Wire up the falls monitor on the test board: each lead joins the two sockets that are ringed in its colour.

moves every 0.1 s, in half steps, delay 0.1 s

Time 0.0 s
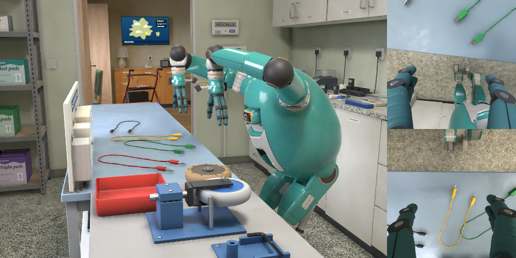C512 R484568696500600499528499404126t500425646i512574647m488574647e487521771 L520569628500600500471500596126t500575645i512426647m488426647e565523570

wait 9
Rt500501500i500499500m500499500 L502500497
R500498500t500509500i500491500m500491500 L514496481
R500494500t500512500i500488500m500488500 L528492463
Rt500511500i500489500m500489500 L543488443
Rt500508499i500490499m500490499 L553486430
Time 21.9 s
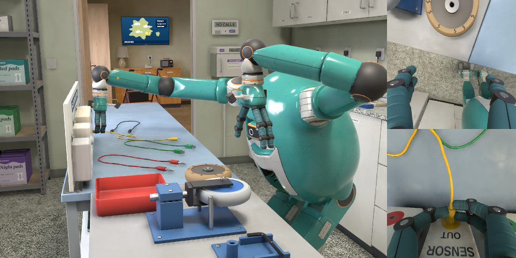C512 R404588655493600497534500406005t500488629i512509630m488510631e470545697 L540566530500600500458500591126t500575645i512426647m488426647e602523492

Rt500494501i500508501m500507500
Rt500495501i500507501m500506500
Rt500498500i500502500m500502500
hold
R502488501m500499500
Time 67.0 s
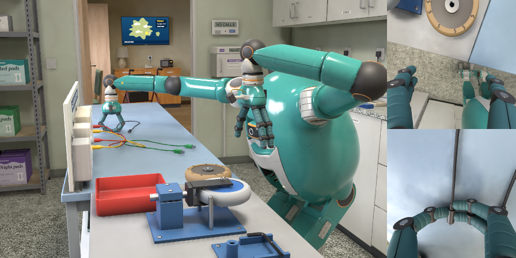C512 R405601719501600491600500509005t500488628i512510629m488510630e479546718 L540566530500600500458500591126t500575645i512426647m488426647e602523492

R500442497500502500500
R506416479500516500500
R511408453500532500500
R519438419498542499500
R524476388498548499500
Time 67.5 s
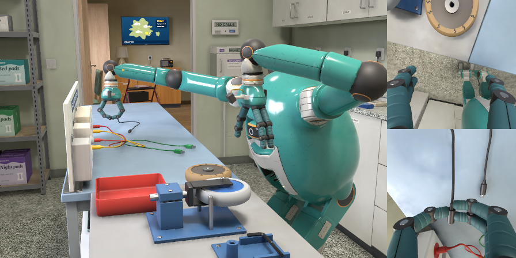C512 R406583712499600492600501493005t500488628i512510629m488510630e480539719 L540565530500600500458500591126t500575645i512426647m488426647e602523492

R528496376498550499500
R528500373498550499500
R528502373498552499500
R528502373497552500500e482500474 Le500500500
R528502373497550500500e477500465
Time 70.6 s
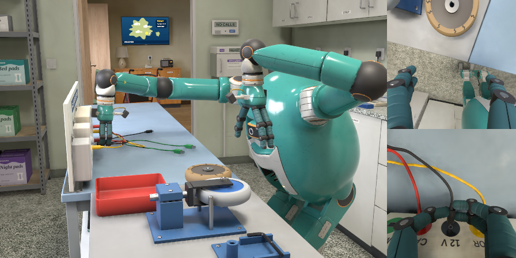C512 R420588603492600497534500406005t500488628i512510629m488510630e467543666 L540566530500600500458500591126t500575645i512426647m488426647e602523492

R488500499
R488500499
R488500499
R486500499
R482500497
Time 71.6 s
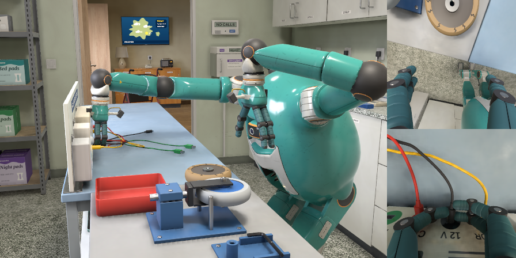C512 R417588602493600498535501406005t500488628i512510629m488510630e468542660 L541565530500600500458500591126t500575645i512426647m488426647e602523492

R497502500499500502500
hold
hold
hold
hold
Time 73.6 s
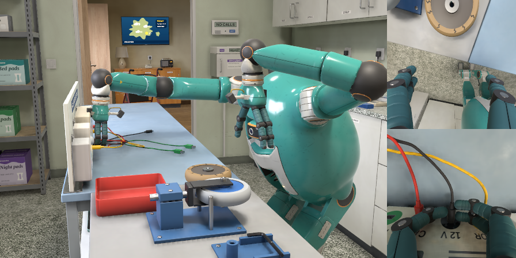C512 R417588602492600497535500406013t500484629i512514630m488514630e468543661 L540566530500600500458500591126t500575645i512426647m488426647e602523492

Rt500498500i500502500m500502500
hold
R503484502t500501500
R509456504
R531448516500498500500
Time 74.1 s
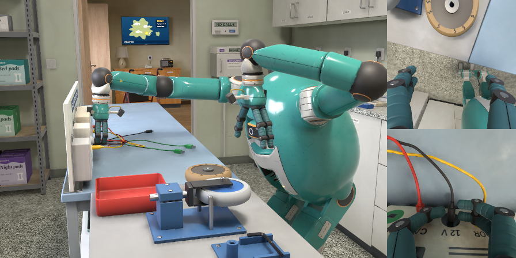C512 R417585603492600497535500406019t500481629i512517630m488518631e468542662 L540566530501600500458500591126t500575645i512426647m488426647e602523492

R560466533500492500500
R569484555500478500500
R550496573500452500500
R531504581498430499500
R520508586501420498500
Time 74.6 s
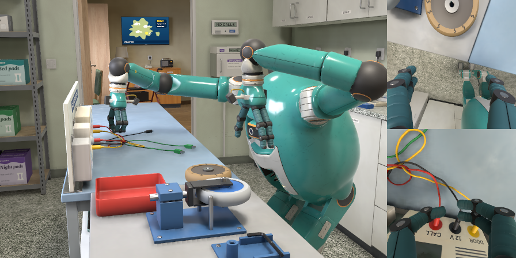C512 R430579616492600495558501419018t500482629i512517630m488518631e467540681 L540566530500600500458500591126t500575645i512426647m488426647e602523492

R518506586501420498500
R516506585501422498500
R516508585502420501500
R516508585502420501500
R518506586500420500500
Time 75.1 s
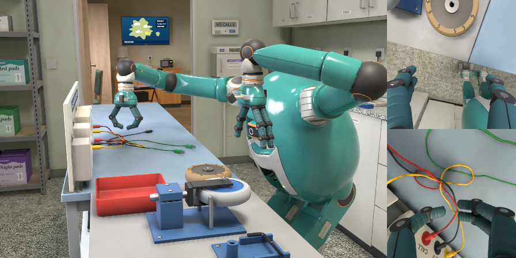C512 R435581640497600491598501481018t500482629i512517630m488518631e473541705 L540566530500600500458500591126t500575645i512426647m488426647e602523492

R518506586501420498500
R516506585502420501500
R517506583502420501500
R517506583502420501500
R516506585503420500500
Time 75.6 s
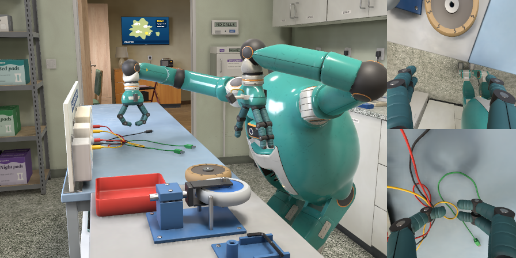C512 R439582663504600492584501554018t500482629i512517630m488518631e483539724 L540566530500600500458500591126t500575645i512426647m488426647e602523492

R516506585503420500500
R517508583500420500500
R517506583500420500500
R517506583502420501500
R517506583502420501500
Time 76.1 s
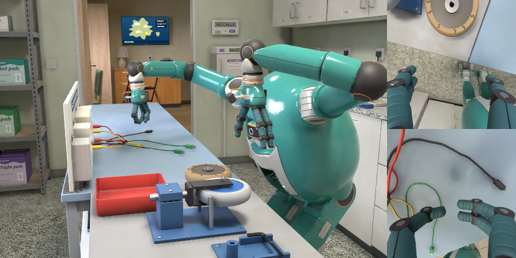C512 R444584687508600497525501597018t500482629i512517630m488518631e496532735 L540566530500600500458500591126t500575645i512426647m488426647e602523492

R516506585502420501500
R516506582502422501500
R516506575503428500500
R515504566501436498500e537474511
R511504551500450500500e530482507
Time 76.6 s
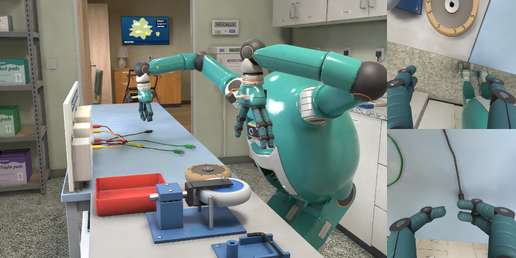C512 R448586709508600504455500590018t500482629i512517630m488518631e509520741 L540566530500600500458500591126t500575645i512426647m488426647e602523492

R506502535500466500500e521488506
R504502518502482501500
hold
hold
hold
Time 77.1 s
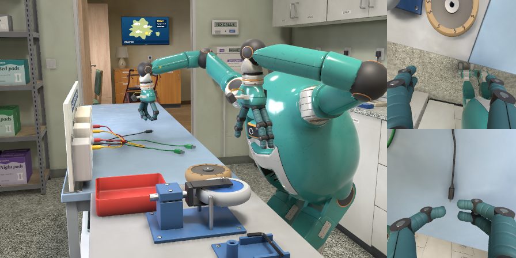C512 R450586716506600505437500578018t500482629i512517630m488518631e514517742 L540566530500600500458500591126t500575645i512426647m488426647e602522492

R495510496t500495500i500505500m500504500
R492522494501502498500
R489532492501504498500m500504500
R487540490498504499500
R489544494500504500500
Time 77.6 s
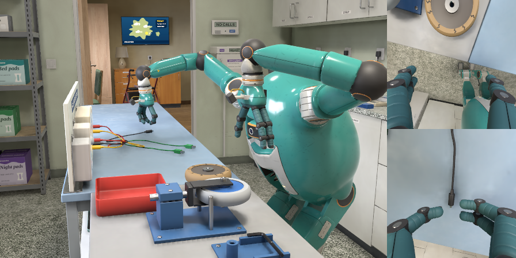C512 R448592714507600505439500579027t500477629i512522630m488521631e512519742 L540566530500600500458500591126t500575645i512426647m488426647e602522492

R491542496
R495534496
R498524499
R502512501
hold
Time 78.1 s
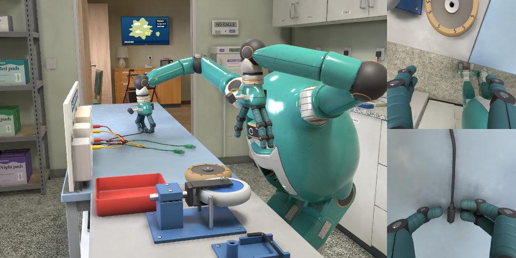C512 R446601713508600506440500580028t500477629i512522630m488522631e508523741 L540566530500600500458500591126t500575645i512426647m488426647e602522492

hold
Ri500500501
Rt500505500i500496501m500496500
Rt500506500m500495500
R500502500t500505500i500495500m500495500
Rt500503500i500495500m500495500
Rt500502500i500495500m500495500
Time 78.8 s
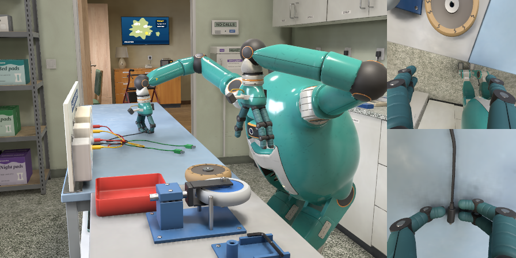C512 R446601714507600505440500580019t500482629i512518630m488518631e508523741 L540566530500600500458500591126t500575645i512426647m488426647e602522492

Rt500502500i500495500m500495500
Rt500503500i500496501m500495500
Rt500503500i500496501m500495500
Rt500504500i500496501m500495500
Rt500500499i500500501m500499499
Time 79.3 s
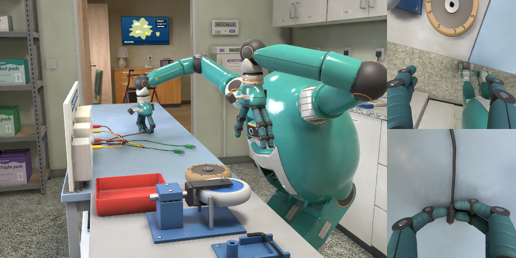C512 R446601714507600505440500580010t500485630i512512630m488512631e508523741 L540566530500600500458500591126t500575645i512426647m488426647e602522492

Rt500507495i500495497m500494496
Rt500516489i500487492m500486491
Rt500521485i500483489m500482488
Rm500482489
Rt500519487
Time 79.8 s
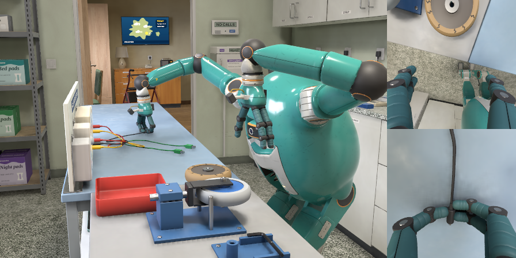C512 R446601713507600505440500580006t500487628i512509629m488510630e508523741 L540566530500600500458500591126t500575645i512426647m488426647e602522492

hold
R498496499
R498474499500504500500t500519486
R500448500500512500500
R500440500500538500500
R499442494498566499500
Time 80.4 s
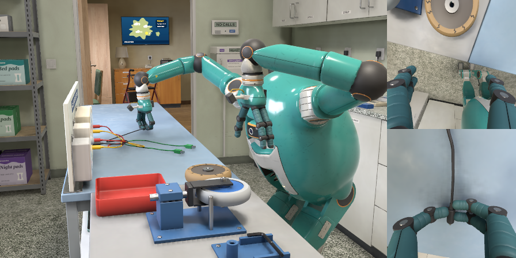C512 R446596713507600505443500582005t500487628i512509629m488510630e509522741 L540566530500600500458500591126t500575645i512426647m488426647e602522492

R498448486498578499500
R494454475500580500500
R490468460500578500500
R490482450498578499500
R488494446498580499500
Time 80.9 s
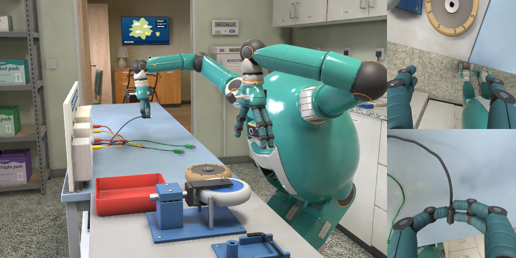C512 R445582708509600499509500600005t500487628i512509629m488510630e508522740 L540566530500600500458500591126t500575645i512426647m488426647e602522492

R489500444500580500500
R489500444500580500500
R489500444497580500500
R488502443497580500500
R488500443500580500500
